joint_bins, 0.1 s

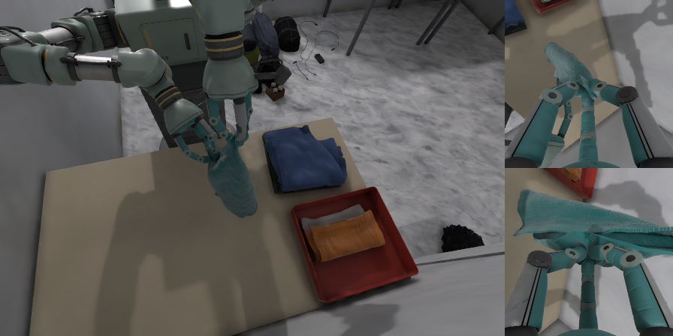R joints 120 22 -104 112 -142 67 -84, 583 37 352, 75 38 -53, 64 -27 72, 4, tips 0 -12 144, 10 3 144, -8 3 143. L joints 136 10 -114 55 147 -101 -101, 630 93 488, 47 0 -88, 88 12 46, 1, tips 0 8 148, 4 -7 147, -7 -6 148. Torso joints 308. Base. Camera 890 29 897, -41 16 -90, 27 96 5

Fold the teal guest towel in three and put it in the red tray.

127 127 131 129 129 129 133 30 128 128 128 128 128 128 128 128 128 127 127 133 124 134 115 135 70 128 128 128 128 128 128 128 128 128 128 128 128 128
